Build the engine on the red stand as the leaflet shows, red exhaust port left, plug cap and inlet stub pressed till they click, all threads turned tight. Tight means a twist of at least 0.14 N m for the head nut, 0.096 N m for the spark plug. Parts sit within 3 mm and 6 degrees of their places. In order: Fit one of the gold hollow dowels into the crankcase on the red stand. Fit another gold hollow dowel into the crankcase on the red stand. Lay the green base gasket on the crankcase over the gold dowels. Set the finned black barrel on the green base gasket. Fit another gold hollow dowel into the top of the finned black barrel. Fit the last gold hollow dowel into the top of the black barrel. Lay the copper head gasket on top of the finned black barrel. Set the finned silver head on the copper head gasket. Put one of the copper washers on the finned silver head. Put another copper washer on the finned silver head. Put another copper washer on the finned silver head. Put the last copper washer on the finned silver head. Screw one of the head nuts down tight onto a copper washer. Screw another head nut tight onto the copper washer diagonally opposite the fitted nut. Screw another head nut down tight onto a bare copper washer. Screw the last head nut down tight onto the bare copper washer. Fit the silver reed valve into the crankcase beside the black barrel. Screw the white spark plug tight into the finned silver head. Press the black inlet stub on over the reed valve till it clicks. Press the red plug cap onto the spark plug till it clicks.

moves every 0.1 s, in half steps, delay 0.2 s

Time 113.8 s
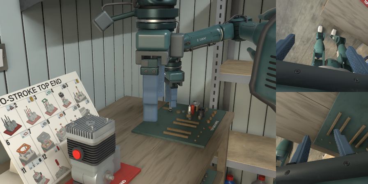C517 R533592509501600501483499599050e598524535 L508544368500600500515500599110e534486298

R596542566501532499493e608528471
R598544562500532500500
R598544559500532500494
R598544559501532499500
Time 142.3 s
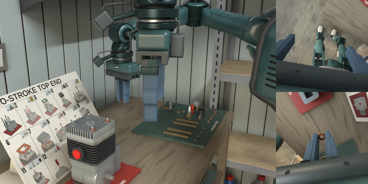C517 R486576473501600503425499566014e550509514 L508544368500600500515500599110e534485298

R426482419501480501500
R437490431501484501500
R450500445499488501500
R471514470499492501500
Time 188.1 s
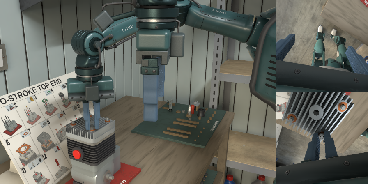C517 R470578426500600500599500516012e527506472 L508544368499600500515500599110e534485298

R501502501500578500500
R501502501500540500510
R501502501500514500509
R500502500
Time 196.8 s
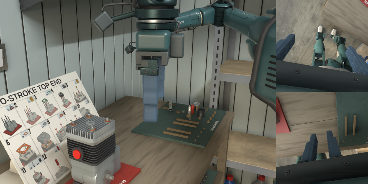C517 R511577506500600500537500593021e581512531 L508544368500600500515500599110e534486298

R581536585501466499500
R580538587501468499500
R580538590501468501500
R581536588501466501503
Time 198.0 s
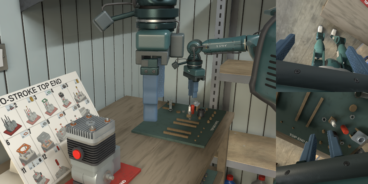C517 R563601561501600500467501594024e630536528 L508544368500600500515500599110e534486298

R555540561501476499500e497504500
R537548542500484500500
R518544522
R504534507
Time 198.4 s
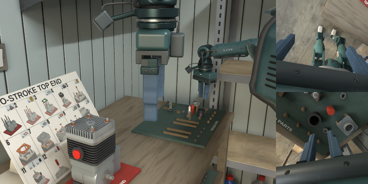C517 R579609577501600500448501585024e631538527 L508544368499600500515500599110e534485298

R499518501
R500506500
R500500500
hold
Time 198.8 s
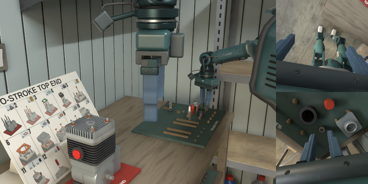C517 R581617580501600500445501584024e629537528 L508544368500600500515500599110e534485298

R499502499
R499514499
R500528500
R500534500
R500532500
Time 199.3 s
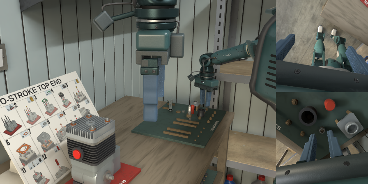C517 R581619580501600500445501584024e629537528 L508544368500600500515500599110e534485298

R499524499
R500518500
R500512500
R500504500
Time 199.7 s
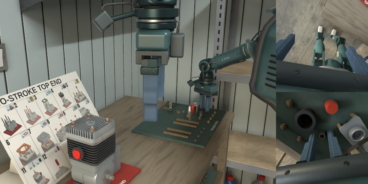C517 R581625580501600500445501584024e626537530 L508544368500600500515500599110e534485298

hold
R501500499500500500476
hold
R500500500
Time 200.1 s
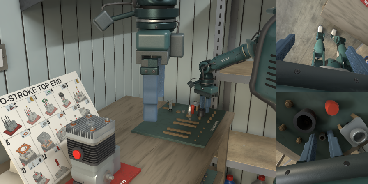C517 R581626580501600500445500584024e625537530 L508544368500600500515500599110e534485298

hold
hold
hold
R500482500e507490499
R499464499e514484498
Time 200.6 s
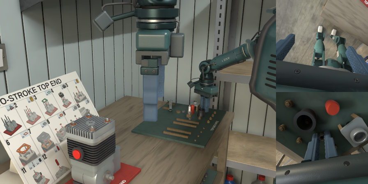C517 R581626580501600500445500584012e625537530 L508544368500600500515500599110e534485298

R496454496e517486495
R492450491500498500500
R481452480500490500500
R468458464500478500500
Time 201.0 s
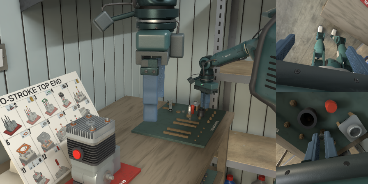C517 R581620579501600500445500584012e627535529 L508544368500600500515500599110e534486298

R452458444500464500500
R437460428500456500500e504496499
R424458415500450500500e489500505
R422456409499446499500e479496509
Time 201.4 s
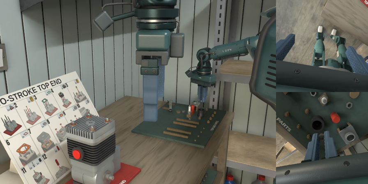C517 R576611574501600501436500577012e631533528 L508544368500600500515500599110e534485298

R419456406499444499500e469490513
R419460406499444501500
R416462406499444501500
R419464406499444499500
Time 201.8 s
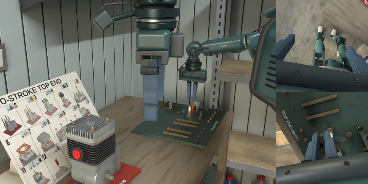C517 R557601554501600501410501543012e627532530 L508544368500600500515500599110e534486298

R417464405500446500500
R417466405500446500500
R417468405500444500500
R417470405497444500500
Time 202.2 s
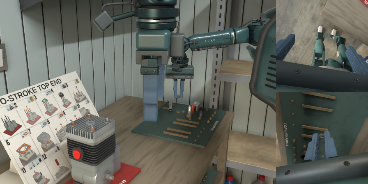C517 R540593534501600502400501504012e614528534 L508544368500600500515500599110e534486298

R417472405499444501500e394464493
R417474405499446501500e393462486
R416474406500446500500e389464476
R415478405500446500500e388470466
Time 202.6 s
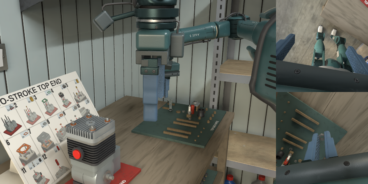C517 R522586513500600502407501463012e593521534 L508544369499600500515500599110e534486298

R415478405499444501500e394472458
R416478403499444501500
R416476403499444501500
R416476403501444501500
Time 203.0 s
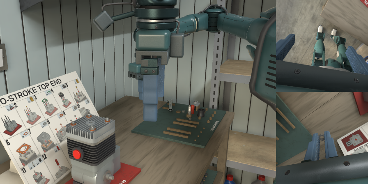C517 R503581493500600502430501429012e569514527 L508544368500600500515500599110e534485298

R416476406500446503500
R416478406499446501500
R417478407499446501500e422494409
R422480412501448501500e432494405
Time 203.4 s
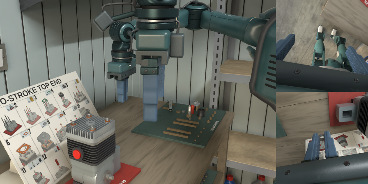C517 R485576472499600501464501407012e548512513 L508544368499600500515500599110e534485298

R433486423500456503500
R446496438500466503500
R467512465500480503500
R485524487
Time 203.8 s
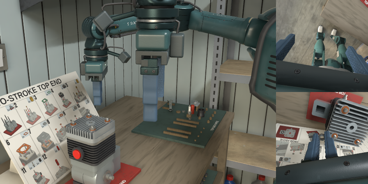C517 R469571454499600500500500400012e533511493 L508544368499600500515500599110e534486298

R496520498
R500508500500500500500
R500500500
hold
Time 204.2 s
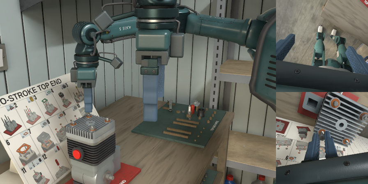C517 R465575449498600500509501400012e530514487 L508544368499600500515500599110e534486298

hold
R501506501
R501510501
R500510500500502497500
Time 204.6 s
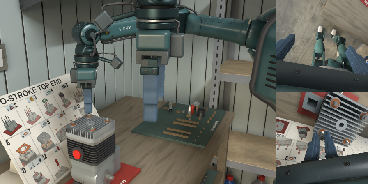C517 R464575449498600500509501400012e530514487 L508544368500600500515500599110e534486298

R500508500
R500506500500500500500
R500504500
R500504500
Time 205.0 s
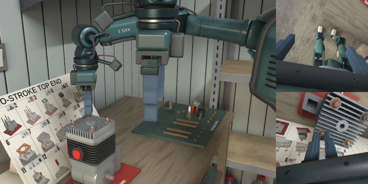C517 R465577449499600500509500400012e529515487 L508544368500600500515500599110e534486298

R500504500
hold
hold
R500502500500546500500
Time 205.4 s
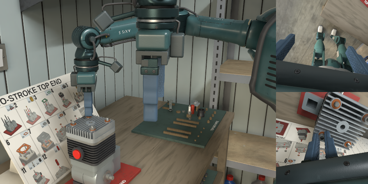C517 R465577449499600500509501400012e529516487 L508544368500600500515500599110e534486298

R500502500500594500500
R500502500500614500500
R500502500500614500500
R500502500499614499500e500488494
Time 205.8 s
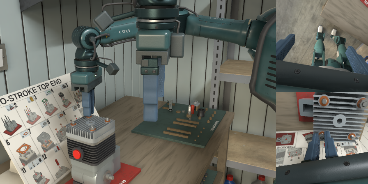C517 R465577449498600501466500406012e529515487 L508544368500600500515500599110e534486298

R500502500499616499500
R500502500500616500500
R500502500500616500500
R500504500500616500500
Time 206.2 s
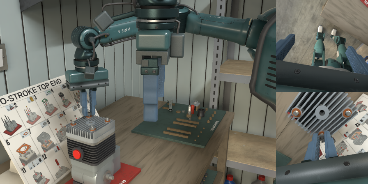C517 R464577449499600502407500463012e529513486 L508544368500600500515500599110e534486298

R500504500500616500500
R501504501500614500500
R501504501500614500500e500488494
R501504501500616500500
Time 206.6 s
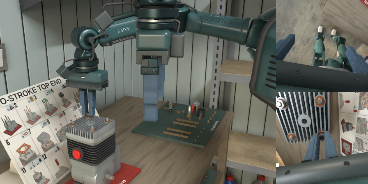C517 R464577449499600502406499535012e529512485 L508544368499600500515500599110e534486298

R501504501500616500500
R501504501499616499500
R501504501499616499500
R501504501500614500500
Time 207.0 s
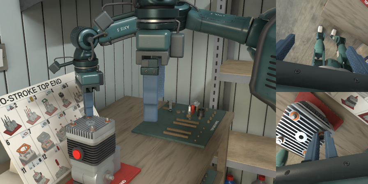C517 R464577449500600502474498596012e529510483 L508544368500600500515500599110e534486298

R501504501500614500500e500486494
R501504501500616500500
R501504501500616500500
R501504501499616499500
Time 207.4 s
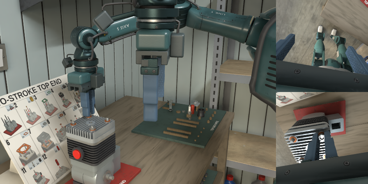C517 R464577449500600501545499589012e529508483 L508544368499600500515500599110e534486298

R501504501499614499500
R501504501501614499500
R501504501501616499500
R503504500499616499500e501494499
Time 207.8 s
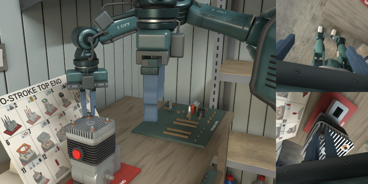C517 R464577449499600500597501525012e530505482 L508544368500600500515500599110e534486298

R503504500499608499500
R501504501499576499500
R501504501501540499510
R501504501501516499509
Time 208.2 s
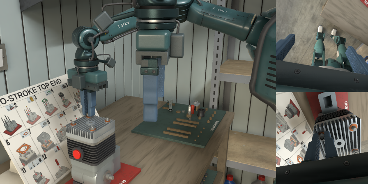C517 R464577449499600500580501440012e530503481 L508544368500600500515500599110e534486298

hold
hold
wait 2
R500500500500450500500
R500500500500400500500
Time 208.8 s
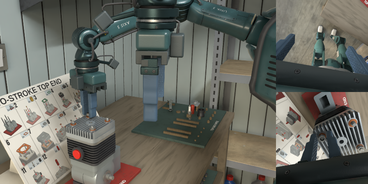C517 R465578449499600500573501431021e530502480 L508544368500600500515500599110e534486298

R500500500500380500500
R499498499500378500500
R499498499500378500500
R500500500500378500500
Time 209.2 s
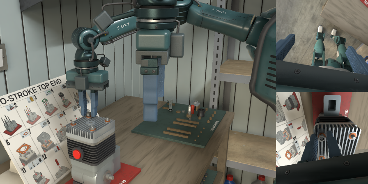C517 R465578449500600500596500471021e530505482 L508544368500600500515500599110e534486298

R500502500500378500500
R500500500500376500500
R500498500500376500500
R500498500500378500500e500506503
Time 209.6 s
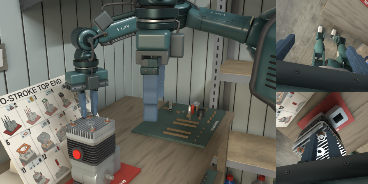C517 R465578449500600501583499556021e529508483 L508544368500600500515500599110e534486298

R499500499500378500500
R499500499500378500500
R500502500500378500500
R500500500499378501500
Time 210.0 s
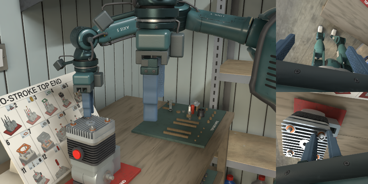C517 R464578449501600501508499600021e529510484 L508544368500600500515500599110e534486298

R500500500500378500500
R500500500500378500500e501500501
R500500500500378500500
R500498500501378501500
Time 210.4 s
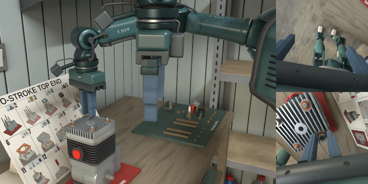C517 R464578449500600501427499568021e529513485 L508544368500600500515500599110e534486298

R499500501500378500500
R499500501500378500500
R500500500500378500500
R501500499500380500500
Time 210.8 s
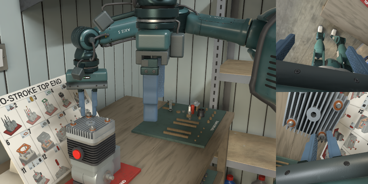C517 R464578449499600502401499486021e529514486 L508544368500600500515500599110e534486298

R500500500500392500500
R500500500500410500479
R500500500500446500500
R500500500
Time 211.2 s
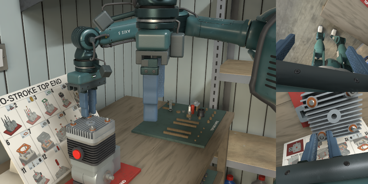C517 R464578449499600501447500415021e529516487 L508544368500600500515500599110e534486298

hold
hold
hold
R499500499500548500500
R500500500500596500500e499488496
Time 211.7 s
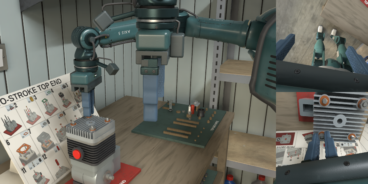C517 R464578449499600501477500403012e529517487 L508544368500600500515500599110e534486298

R500500500500616500500
R500500500500616500500
R500500500500618500500
R500500500500618500500
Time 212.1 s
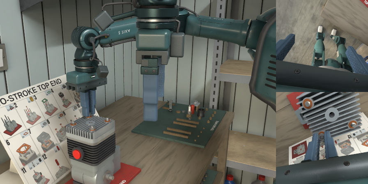C517 R464578449499600501438500422012e529515486 L508544369499600500515500599110e534486298

R500500500500618500500
R500500500500618500500e500488494
R500500500500618500500
R500500500500618500500
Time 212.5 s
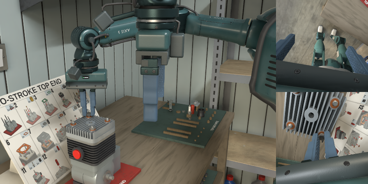C517 R464578449500600502400499507012e529514486 L508544368500600500515500599110e534486298

R500500500500618500500
R500500500500618500500
R500500500500618500500
R500502500500618500500e502488496
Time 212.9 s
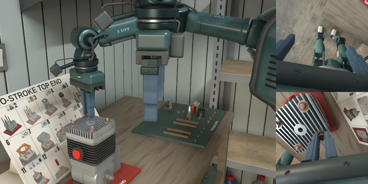C517 R464578449500600502440499580012e529512484 L508544368500600500515500599110e534486298

R500502500500618500500
R500502500500618500500
R500502500500618500500
R500502500500616500500
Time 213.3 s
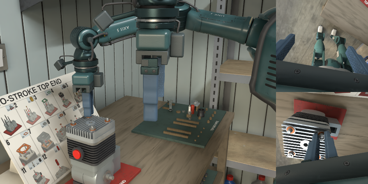C517 R464578449501600501522499597012e529510483 L508544368499600500515500599110e534485298

R500502500500616500500e503484494
R500502500500618500500
R500502500500618500500
R500502500500618500500
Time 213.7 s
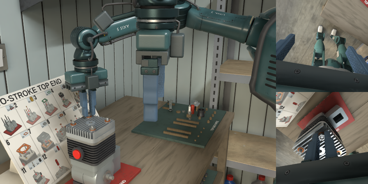C517 R464578449500600501588499547012e529507483 L508544368500600500515500599110e534486298

R500502500500618500500
R500502500500612500500
R500502500500578500500
R500502500500540500510
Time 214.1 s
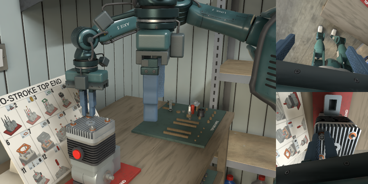C517 R464578449500600500596500474012e529505481 L508544368500600500515500599110e534486298

R500502500500514500509
R500502500500504500500
hold
hold
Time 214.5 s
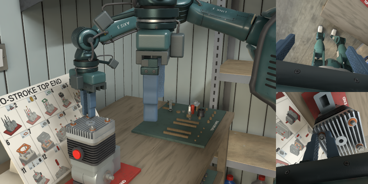C517 R464578449499600500573501431021e530503480 L508544368500600500515500599110e534486298

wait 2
R500500500500450500500
R500500500500400500500
R500500500500380500500
R500500500500378500500e498510504
